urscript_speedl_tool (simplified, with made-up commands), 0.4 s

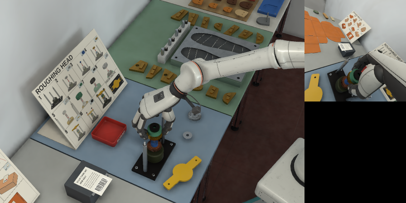R 10 1188 948, 0 100 0, -99 0 -12, 49, tips 21 32 176, 34 103 178, 9 102 177, -14 58 82, -31 58 74. Base. Camera 1350, 0 73 68, 100 0 0

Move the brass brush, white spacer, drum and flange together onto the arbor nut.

speedl(in_tool([-0.027, -0.050, -0.139, -0.01, 0.00, 0.02]), a=5)
rq_move(191)
set_thumb([0.000, 0.000, 0.000])
set_index([0.000, 0.000, 0.000])
set_middle([0.000, 0.000, 0.000])
set_ring([-0.002, 0.005, -0.005])
set_little([-0.001, 0.001, -0.004])
set_base([0.000, 0.000, 0.000])
